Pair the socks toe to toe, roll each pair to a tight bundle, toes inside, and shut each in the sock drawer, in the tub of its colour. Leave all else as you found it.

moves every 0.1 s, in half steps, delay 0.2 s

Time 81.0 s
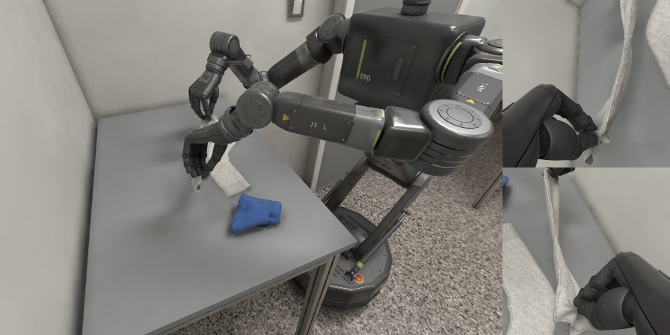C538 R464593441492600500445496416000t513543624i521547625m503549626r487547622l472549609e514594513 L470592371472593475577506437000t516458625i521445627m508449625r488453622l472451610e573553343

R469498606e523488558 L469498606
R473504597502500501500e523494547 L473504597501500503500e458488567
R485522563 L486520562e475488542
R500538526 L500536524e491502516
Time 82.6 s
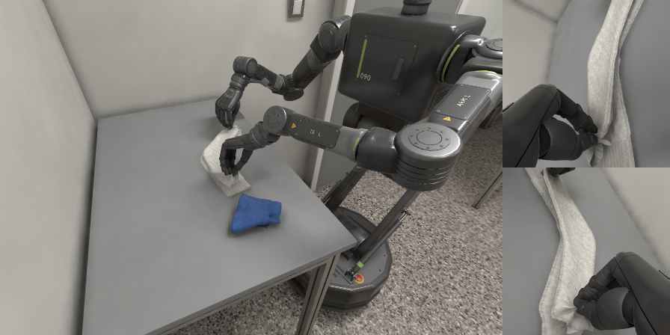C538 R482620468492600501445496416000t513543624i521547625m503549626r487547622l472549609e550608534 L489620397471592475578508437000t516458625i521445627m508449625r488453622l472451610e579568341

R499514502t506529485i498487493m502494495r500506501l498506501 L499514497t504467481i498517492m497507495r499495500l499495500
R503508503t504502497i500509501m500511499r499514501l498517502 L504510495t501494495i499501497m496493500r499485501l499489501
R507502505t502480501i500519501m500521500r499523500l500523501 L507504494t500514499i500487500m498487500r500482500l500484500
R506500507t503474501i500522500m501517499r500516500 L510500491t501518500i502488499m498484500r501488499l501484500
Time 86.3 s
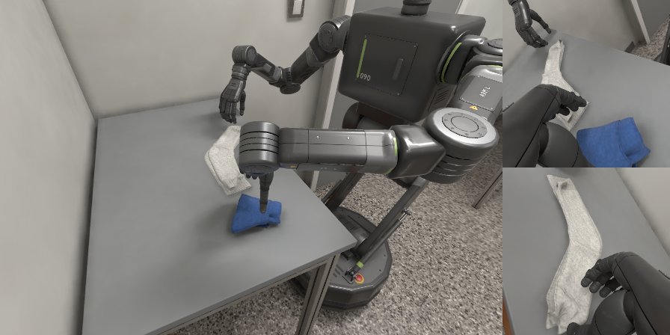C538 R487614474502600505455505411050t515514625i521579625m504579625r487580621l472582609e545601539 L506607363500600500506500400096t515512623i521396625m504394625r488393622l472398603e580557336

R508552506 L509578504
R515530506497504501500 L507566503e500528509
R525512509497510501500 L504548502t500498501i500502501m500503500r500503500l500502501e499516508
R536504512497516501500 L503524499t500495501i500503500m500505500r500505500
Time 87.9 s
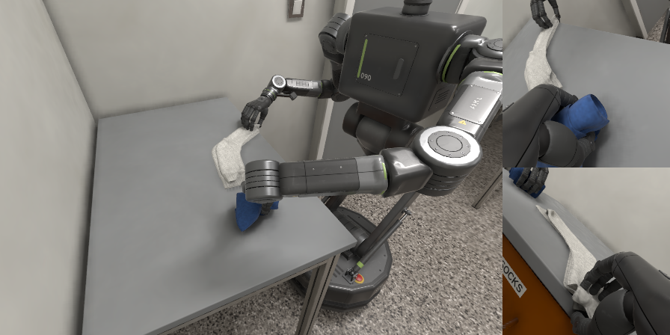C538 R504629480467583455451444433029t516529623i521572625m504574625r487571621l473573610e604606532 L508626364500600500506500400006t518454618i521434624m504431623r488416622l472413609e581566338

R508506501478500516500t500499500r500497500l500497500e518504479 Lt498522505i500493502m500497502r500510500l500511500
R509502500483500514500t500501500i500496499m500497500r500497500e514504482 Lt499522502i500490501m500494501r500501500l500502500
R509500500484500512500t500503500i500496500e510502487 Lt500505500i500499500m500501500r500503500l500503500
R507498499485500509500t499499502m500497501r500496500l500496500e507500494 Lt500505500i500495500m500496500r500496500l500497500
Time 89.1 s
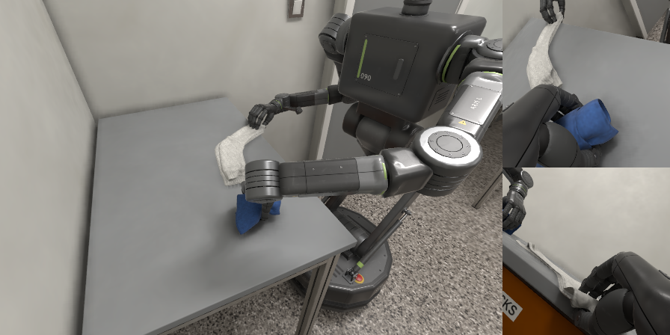C538 R507628480451558434465418454011t515534624i521560626m504560626r487558622l472557610e611606526 L508625364500600500506500400010t517459619i521436623m504431623r488429621l472427609e581566338

R489462486538500473500t500505500m500494500r500494500l500494499e463414634 Lt503479489i500518494m500509498r500506500l500506500
R488456482542500468500t500505500i500494500m500494500r500494500e436388657 Lt502483492i500516495m500508498r500505500l500505500
R489466484535502474500t500506499i500494499m501494499r500495500e416390632 Lt501488496i499513497m500506499r500504500l500504500
R491474485529500480500t500501499i499493498m501493499e406396605 Lt500495499i500509498m500504500r500504500l500503500
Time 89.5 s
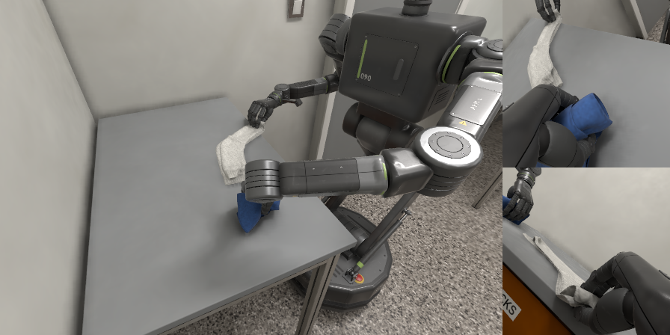C538 R506624479462576447455435439002t515537625i522554626m503553626r487550622l472550609e604593546 L508625364500600500506500400006t517457619i521436624m504436623r488435622l472434610e581566338

R495478482525500483500t502521493i498488496m501494497e408414576 Lt499499501i500506499m500503500r500504500l500503500
R495478481523498482500t504538482i497480491m501490494e429460539 Lt499501501i500505499r500504500l500503500
R494478484524500480500t507550470i497474485m501487491e451506507 Lt499502501i500503500m500502500
R490480487529502478500i497473485 Lt499503501i500501500m500500501
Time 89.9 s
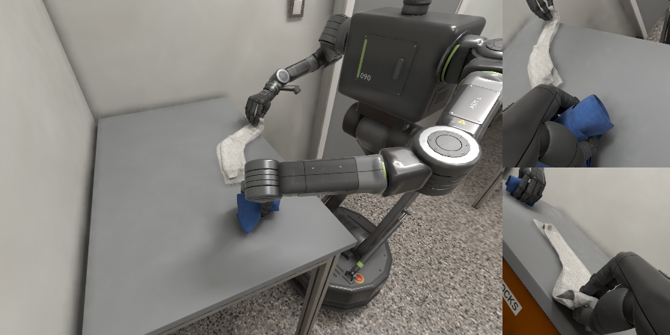C538 R505620476473589462448454428000t515537625i521552626m504551626r487547622l472549609e587577562 L508625365500600500506500400009t516462622i521438624m504437624r488439622l472438610e581566338

R488480482539502471500 Lt499503501
R484480478548500464500 Lt499502501i499500500l501501500
R480480476552500461500 Lt499502501
R483484479548502466500i496471485 L499494497r500501499
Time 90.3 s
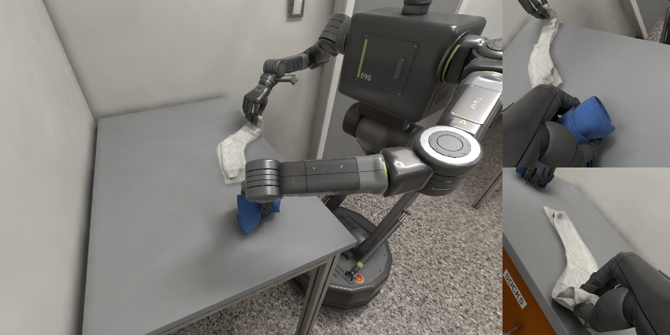C538 R504617474491599486442483420000t516539625i522553626m504550625r487547622l472549609e568579562 L508625364500600500506500400013t516466623i521438625m504437625r488441622l472439610e581565338

R488490482538502473500 L501488498i501500500
R494494484531500479500 L503482497r500501500
R494494489528500482500t506546471 L503480499
R493494491526500481500m501487493e391334446 L503478499
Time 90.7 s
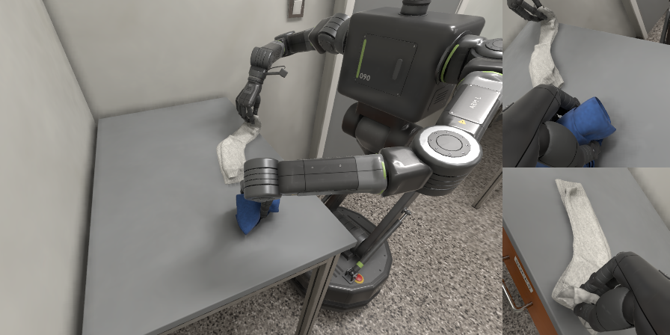C538 R501615471511598514442517420000t516540625i522554627m504550625r487547622l472549609e535561559 L508624364500600500506500400016t515468624i521437625m504437625r488441622l473440610e581565338

R491496490526500481500 L502478501
R493498486527500479500m501486493 L503478499
R488500482535500474500 L501468498
R485506478544500469500m500486492 L503454499
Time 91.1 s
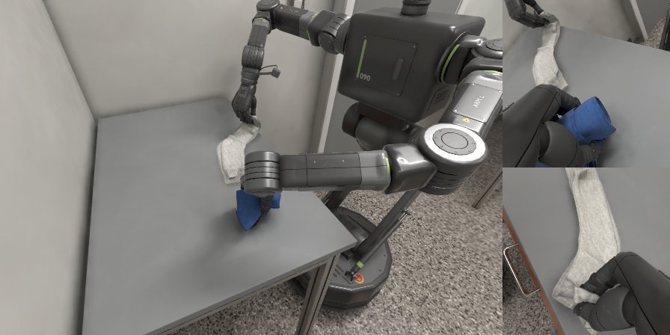C538 R500614470524592532446539426000t517540625i523554627m505550625r487547622l472549609e515529544 L508620364500600500505500400016t515468624i521437625m504437625r488442622l473440610e581563337

R483510473550500465500t506546471i495470485 L501442498
R484518471545500467500 L497436492499496502500
R484526471535500474500 L488436482499490506500e505464489
R488532477520500485500i495470484m501486492 L471448461495478515500
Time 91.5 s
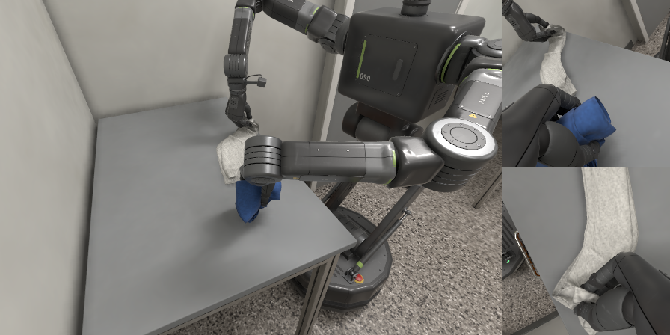C538 R497616467542570557458571444000t517540625i523554627m505549625r487547622l472549609e500516514 L507610364500600500506500400016t515468624i521437625m504437625r488442622l473440610e582559335

R493530482 L457466440492466523500
R498516490501500498500t503536481i496478490m501492495r500503500l500502501 L448478425492458529500
R499500497t500518493i498488495m501498498r500504500l500503501 L443482421491456531500l500501500
R499492497t499498499i498503499m500509500r500507499l500510500 L447484427492460529500
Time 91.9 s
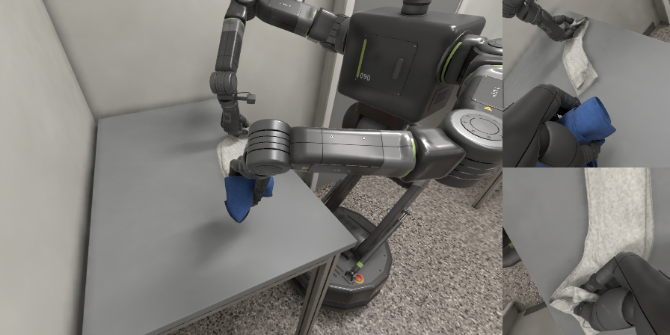C538 R495621463547561563464579451000t517540625i523554627m504548625r487548622l472550609e496520501 L499602353487599494527498404016t515468624i521437625m504437625r488442622l473440610e585555332

R495492491t498501500i498498498m499503500r500504500l500504500 L456488441494466524500e510496491
R489492484t498495500i498503498m500508500r500508500l500506500 L474492465495480515500
R484490478i499501498r500504500l501503500
R481488470t499490499i499508498m500510499r500509500l501507500 L499496497499498502500
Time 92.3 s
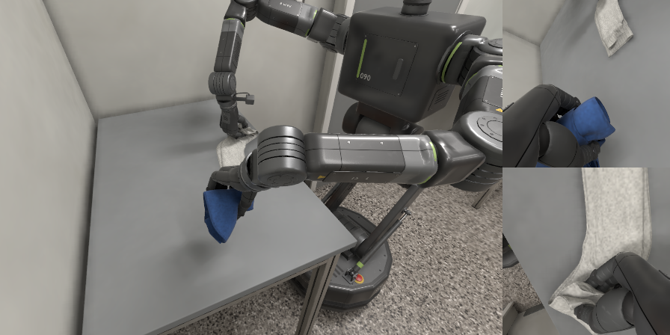C538 R494620461547561563464579450002t515538625i521556626m504555625r487554622l472557609e496520500 L489600341474595485548500412016t515468624i521437625m504437625r488442622l473440610e587554330

R479486467t500491500i500509500m500508500r500509500l500507500
R478484466l500508500
R480478471496500505500i501503501 L504498502
R493460490477500518500t500494500i500506501m500506500r500507500l500508500
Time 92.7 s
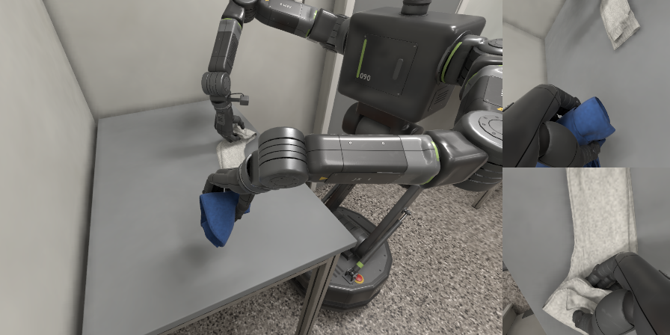C538 R489618455547561563464579450021t515529624i521565624m504565625r487565621l472565609e495521495 L489600340473595485549500413016t515468624i521437625m504437625r488442622l473440610e587554330

R508442512454500535500t500489500i500511501m500511500r500512500l500512500
R523440532441500544500t500485500i500515500m500515500r501513500l500515500e560472681
R531450540436500546500i500511500r500511500
R528466530446500540500r500506500e574544665
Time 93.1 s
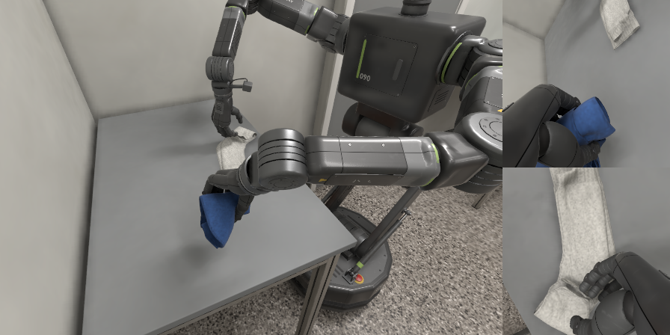C538 R488610455533583545451556433042t515518624i521576626m504576625r487576622l472579610e502514515 L489600340473595485549500413016t515468624i521437625m504437625r488442622l473440610e588554330

R521478518462500527500e559552615
R514488513474500519500e547554577
R512490512478500516500l500501500e550578576
R513490515478500516500e561620579
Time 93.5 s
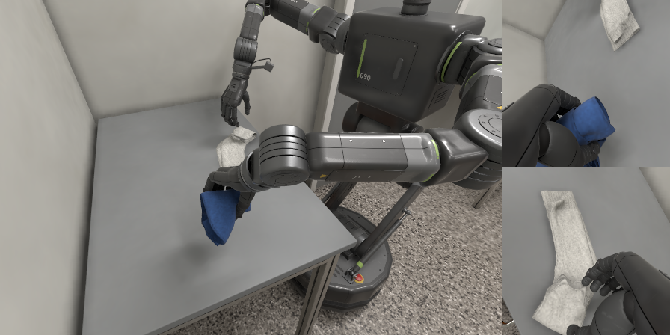C538 R492606459513598517442521422054t515512624i521582625m504582625r487582622l472584610e514524542 L489600341473595485549500413016t515468624i521437625m504437625r488442622l473440610e587554330

R516490514478498516500e569664572
R517490512478498516500e583698549
R518490519472500520500e614690534
R519488521465500524500e637654527
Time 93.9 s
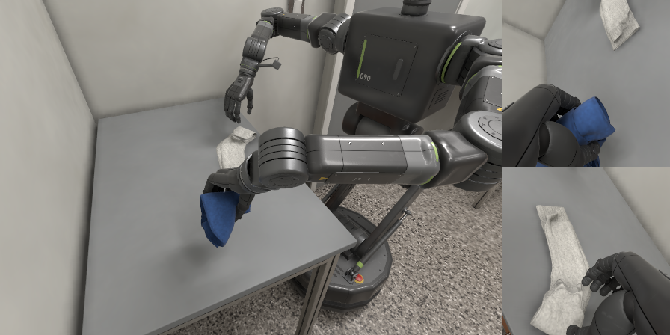C538 R494604461502600501441502419054t515512624i521582625m504582625r487582622l472585610e528554556 L489600341473595485549500413016t515468624i521437625m504437625r488442622l473440610e587554330

R521488527466502527500e642596525
R514490519476502520500e598546515
hold
R500498500
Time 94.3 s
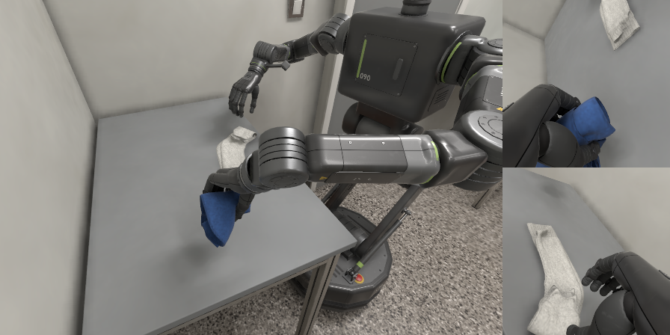C538 R496602465485597480442475422054t515512624i521582625m504582625r487582622l472585610e553576561 L489600340473595485549500413016t515468624i521437625m504437625r488442622l473440610e587554330

hold
hold
hold
hold
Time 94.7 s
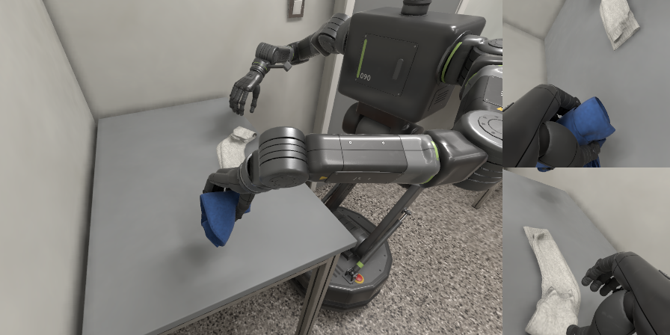C538 R496602465485597479443474422054t515512624i521582625m504582625r487582622l472585610e554577561 L489600340473595485549500413016t515468624i521437625m504437625r488442622l473440610e587554330

hold
R503498499
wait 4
R498534504503498499500t500501500r500499500l500498500
R493568506503496497500i500499500m500499500
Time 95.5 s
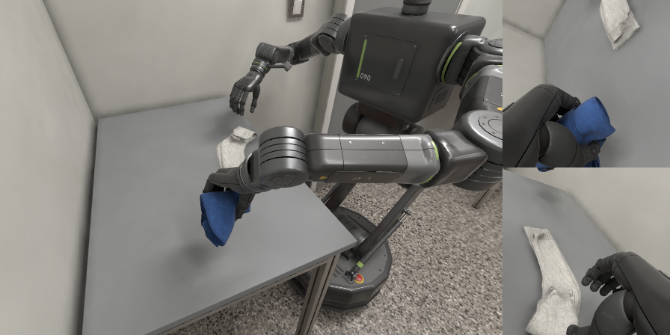C538 R496602465485597479443474422054t515512624i521582625m504582625r487582622l472585610e554577561 L489600340473595485549500413016t515468624i521437625m504437625r488442622l473440610e587554330

R492588508503494497500
R493586506503494499500
R497570503
R500550500t500503500i500497500m500497500r500497500l500499500
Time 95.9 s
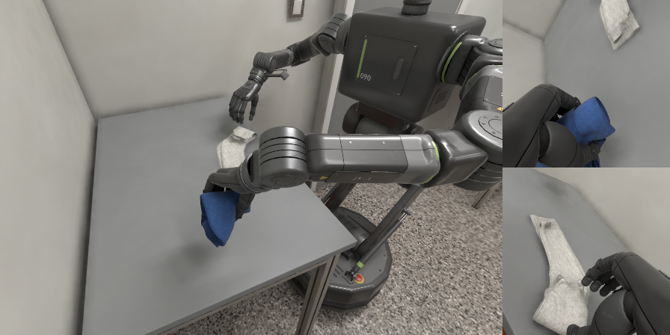C538 R495615466487597481445477420053t515513624i521581625m504581625r487581622l472583610e555578561 L489600340473595485549500413016t515468624i521437625m504437625r488442622l473440610e587554330

R501524498t501506500m500499500l500498500
R499508497499500502500t501518497i500491499m500496499r500494500l500494500
R498502495497500503500t500503500i500497500m500496500r500497500l500497500
R498500495494500504500t500509499i500494500m500495500r500494500l500494500
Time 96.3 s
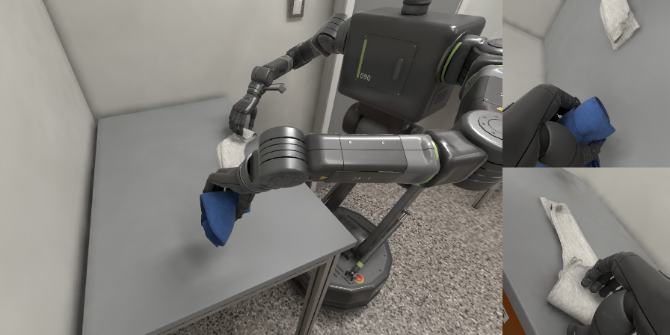C538 R494624466487597481445477419047t515516624i521578625m504579625r487579622l472581610e556579560 L489600340473595485549500413016t515468624i521437625m504437625r488442622l473440610e587554330

R498498495494500504500t502522494i500486497m500491499r500494500l500494500
R500498496494500504500t504540484i499476494m500487497r500494500l500494500
R500498496493500506500t504536483i499478493m500486497r500494500l500494500
R500498496493500506500t502519491m500490498r500493500l500493500
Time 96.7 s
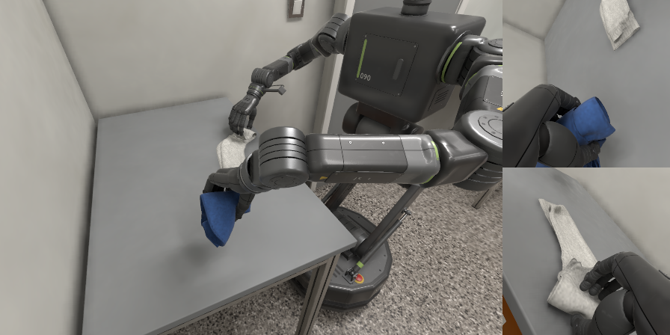C538 R493624465485596478446473420016t516537621i521565624m504571624r487572622l472573610e557581560 L489600340473595485549500413016t515468624i521437625m504437625r488442622l473440610e587554330

R500498496493500506500t502511495i500486496r500493500l500493500
R500498496490500507500t501506499i500489498m501495500r500494500l500494500
R500500496488500508500t501503500i500490498m501496500r500496500l500496500
R500500496488500508500t501507498i500488497m501495499r500496500l500496500
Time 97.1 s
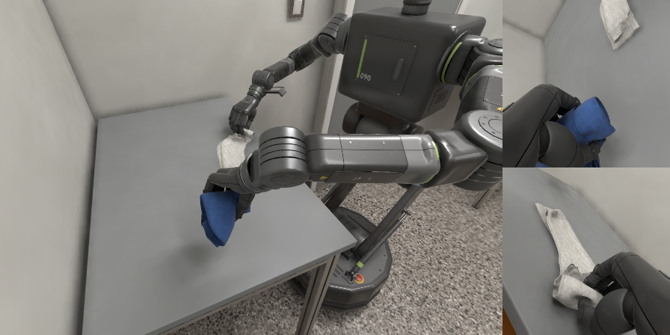C538 R493624464482594473447467422003t516545618i520563624m504564624r487564622l472565610e560582560 L489600340473595485549500413016t515468624i521437625m504437625r488442622l473440610e587554330

R500500496487500510500t502514494i500485495m500493497r500496500
R500500496484500512500t502518491i500483494m500492497l501497500
R500500496478500515500t504528484i499477490m500489495
R499500497478500515500t504528483m500488495
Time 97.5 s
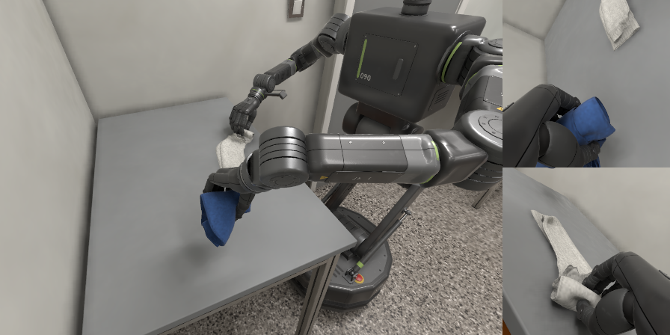C538 R492624463476590464449457425003t517544620i521562625m504562624r487559622l472561610e563581560 L489600340473595485549500413016t515468624i521437625m504437625r488442622l473440610e587554330

R499500497484502512500t504529483i498475489r500499500
R499498497491502507500m501487495r500498500l500499500
R500494496
R499492493501498498500t502529482i495474489m501486495r500497499l500498500
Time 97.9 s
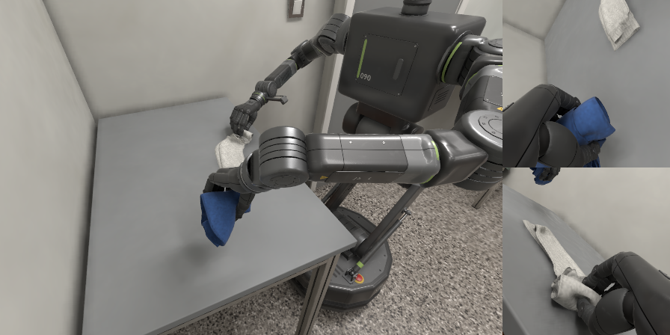C538 R492624463468583454453444432001t518546620i524562625m503562625r487558622l473559610e562578562 L489600341473595485549500413016t515468624i521437625m504437625r488442622l473440610e587554330

R496480485518494488500t502530482m501486494e479508493
R492468479536490478500i496473488e450510485
R489462480542490475500t505530481i502472488m501487494r500499500l500499500e429502482
R493472486536494478500t505531481i502471488r500499500
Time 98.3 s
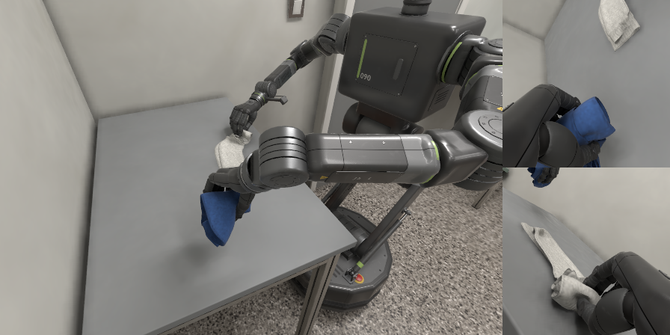C538 R491622461473587458453450427001t516546620i517563625m504560625r487555621l473557610e557579560 L489600341473595485549500413016t515468624i521437625m504437625r488442622l473440610e587554330

R496482489529494484500m501486494r500499500l500499500
R499486488525494487500r500499500
R497486488523494486500t504532479i500471487r500498500l500498500
R497488488523496486500t504533479m500486494
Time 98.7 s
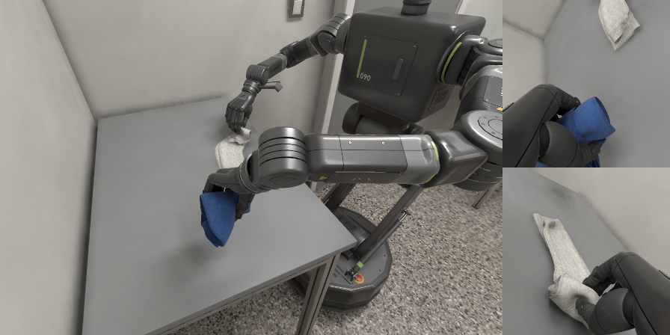C538 R490618459487597479452475416001t518545621i519563626m504560625r487554621l473556610e542574558 L489600340473595485549500413016t515468624i521437625m504437625r488442622l473440610e587554330

R497488488523496486500
R496488489523496486500i500470487e436462472
R495488491526496485500e447504462
R496490489530494487500e453542447
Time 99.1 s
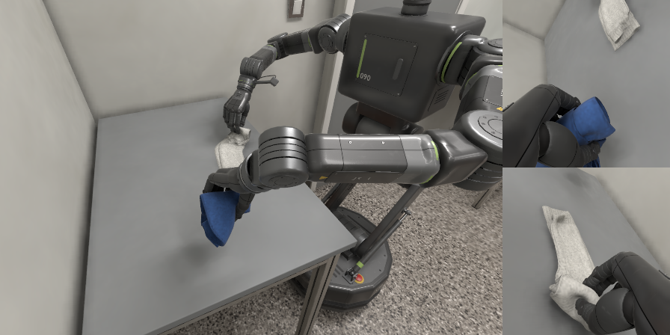C538 R489616457497600495453494412001t518545621i520562626m504559625r487553621l473555610e528565553 L489600340473595485549500413016t515468624i521437625m504437625r488442622l473440610e587554330

R496492483531492485500t504534478i500470487r500499500
R495490481531492485500m501487494l500499500
R497490481532492486500t504535478
R496492483534492487500m501487494
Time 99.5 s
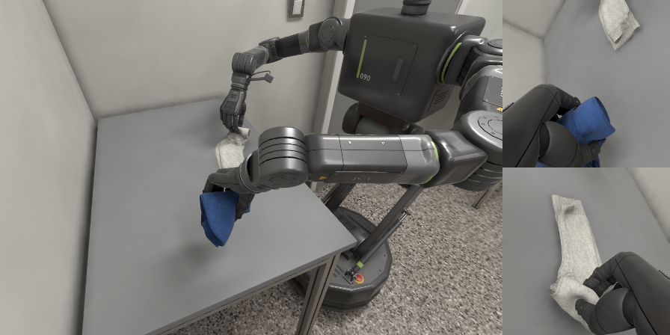C538 R488615456507599515457516411001t518544621i520562626m504558625r487552621l473555610e519575541 L489600340473595485549500413016t515468624i521437625m504437625r488442622l473440610e587554330

R494498478547488481500i498470486
R491506470567484472500t503536477
R491512461574480471500m502487494r500499500e430506334
R491520461569480478500l500499500e444480358
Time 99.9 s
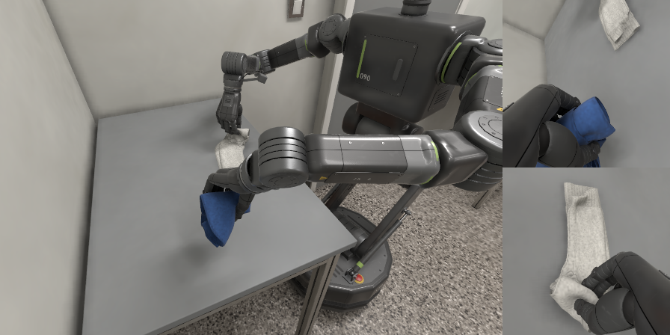C538 R487615453517589542467546417001t519544622i521561627m503557625r487552621l473554610e507581519 L489600340473595485549500413016t515468624i521437625m504437625r488442622l473440610e587554330

R493528471547482488500e463470405
R495532481523484497500e480476450
R499524488506488501500t501533481i498473488m500489495r500501500l500501500e491484481
R500508496t498518493i499482494m499494498r500503500l500503500e493484497
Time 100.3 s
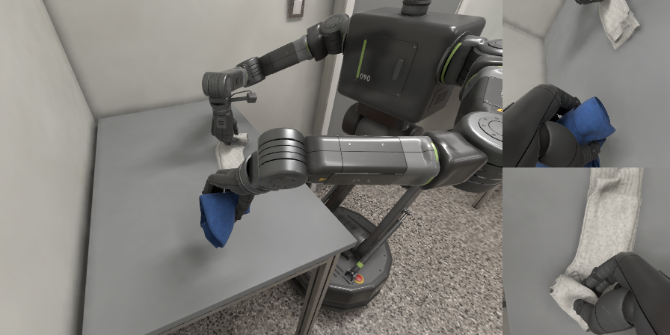C538 R485618448520562576485578440001t520543622i521561626m505557625r487551621l472553610e499577499 L489600340473595485549500413016t515468624i521437625m504437625r488442622l473440610e588554330

R501496498t496496501i499496498m499502500r500509500l498509500e493484501
R500492496t495492502i499498499r500507500l500505500e494486499
R499490487498500499500t495489502i499501499m500505500r500508500l500508500e494486489
R497490477t496491501i500502499r500504500l501504500e492486479
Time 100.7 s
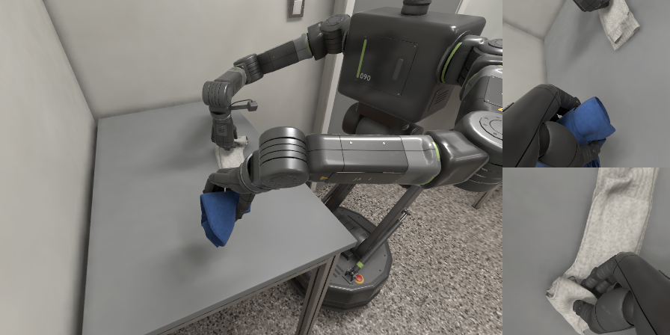C538 R484620447517561577487579440004t518540623i521560626m504558625r487556621l472558610e498574498 L489600340473595485549500413016t515468624i521437625m504437625r488442622l473440610e588554330

R496490470t498491500i500504499m500505500r500505500l500506500e490482472
R496488465t500495500i500505500m500504500r500505500l500505500e488476467
R494484465t501499500e487470464
R494482465i500501501m500501500r500501500e489468465
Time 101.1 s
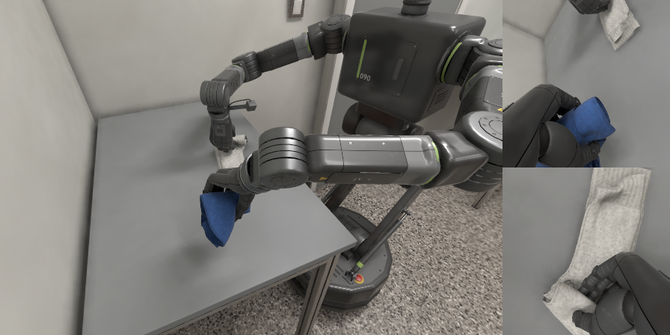C538 R483619442517562577487579440020t514528625i521562625m504563625r487563621l472565610e496570493 L489600340473595485549500413016t515468624i521437625m504437625r488442622l473440610e588554330

R497466481481500505500t501496500i500505500m500505500r500505500l500506500e492470514
R503446508451502513500t500490500i500510500m500511500r500511500l500511500e501474592
R509438539427504518500t500489500i500511500m500511500r500511500l500511500
R513446556414504521500
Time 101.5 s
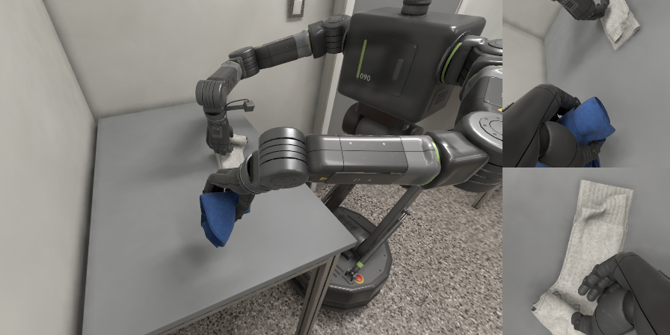C538 R482614436516568572486574434027t515526625i521568625m504568625r487568621l472571610e495564496 L489600340473595485549500413016t515468624i521437625m504437625r488442622l473440610e588554330

R515458561412504521500
R514468558420504519500
R514474552427502516500
R513480545435502515500
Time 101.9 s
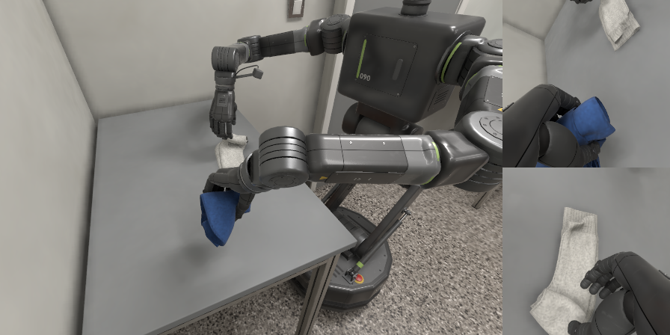C538 R484606444505597523477524406045t515517625i521577626m504577625r487577621l472580610e508559535 L489600341473595485549500413016t515468624i521437625m504437625r488442622l473440610e588554330

R513482541439502515500
R510486537449502513500
R502490525470504509500
hold
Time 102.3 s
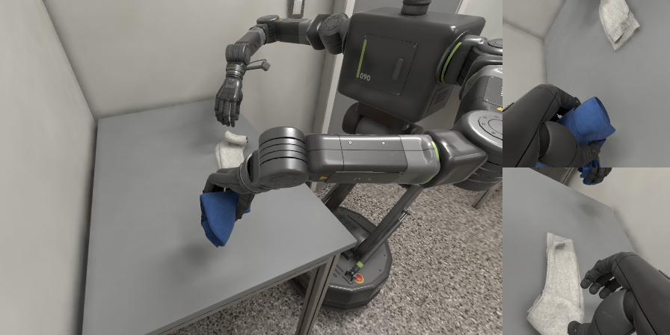C538 R486603451495598480476479405045t515517625i521577626m504577625r487577621l472580610e525543555 L489600340473595485549500413016t515468624i521437625m504437625r488442622l473440610e587554330

hold
hold
hold
hold
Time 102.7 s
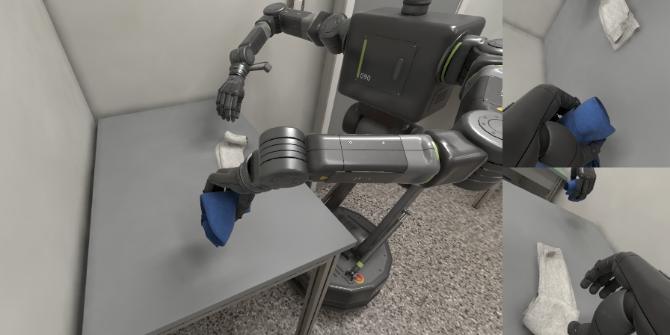C538 R485602453492596472475470408045t515517625i521577626m504577625r487577621l472580610e527541556 L489600340473595485549500413016t515468624i521437625m504437625r488442622l473440610e587554330

hold
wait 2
R505532498503502497500t500497500i500503500m500503500r500503500l500503499
R505568498508506497500
R505590498512508497500
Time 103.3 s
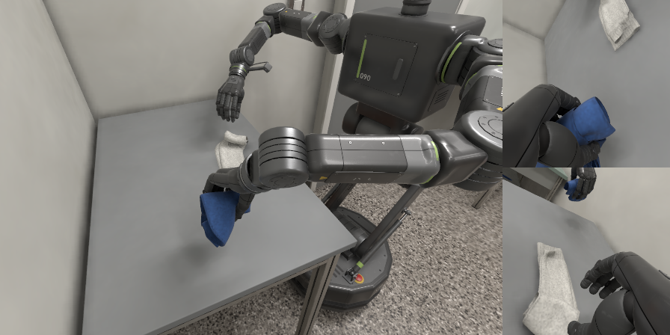C538 R485602453492596472475471408045t515516625i521577626m504577625r487577621l472580610e526542555 L489600340473595485549500413016t515468624i521437625m504437625r488442622l473440610e587554330

R504584500512506499500
R504570500507504499500
R504550500t500502500i500498500m500497500r500498500l501497500
R503526499t501508499i500496500m500498500r500494500l501494500
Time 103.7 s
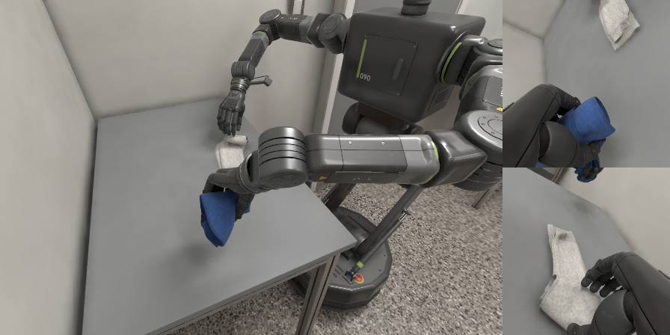C538 R486619453494598479470478407051t515514625i521580626m504580625r487580621l472583609e522549552 L489600340473595485549500413016t515468624i521437625m504437625r488442622l473440610e587554330

R502508496497500501500t500503500i500498500m500498500r500498500l500496500
R500502496495500502500t500503500i500498500r500495500l500496500
R501500494495500502500t501517497i500490499m500494499r500495500l500496500
R501502494495500502500t503535490i500481496m500489498
